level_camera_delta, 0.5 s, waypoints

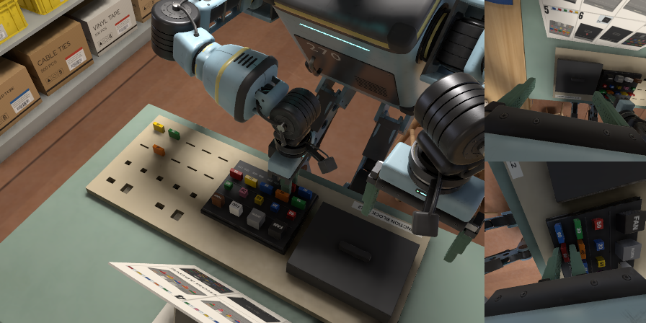R 76 766 581, 0 100 1, -52 0 -85, 18. L 210 534 326, 0 100 0, -79 0 61, 110. Camera 819, -2 76 64, 100 3 0

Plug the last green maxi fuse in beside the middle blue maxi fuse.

R499480501499501500502 L500500500500499500500
